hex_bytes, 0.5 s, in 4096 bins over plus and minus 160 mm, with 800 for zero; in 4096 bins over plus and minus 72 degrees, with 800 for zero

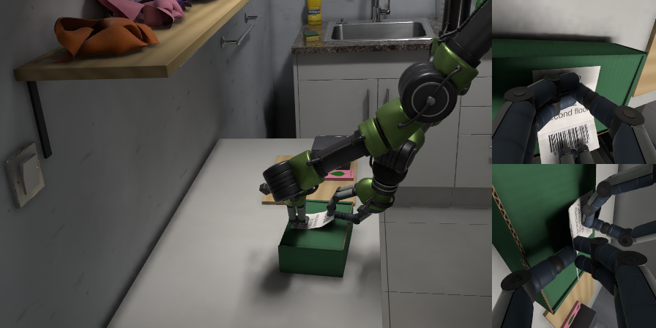R 165 713 1293, -72 56 40, -55 -82 15, 0, tips 0 -6 144, 12 7 146, -12 7 146. L 84 731 1315, 13 91 40, 22 -42 88, 0, tips 0 4 145, 12 -3 145, -12 -3 145. Base. Camera 822, -3 40 91, 100 8 0

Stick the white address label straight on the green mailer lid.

8078208389627FD7B0FFF80078682E80087882780087582C7FB7FF809800800800FFF800800800800800800800800800800800800
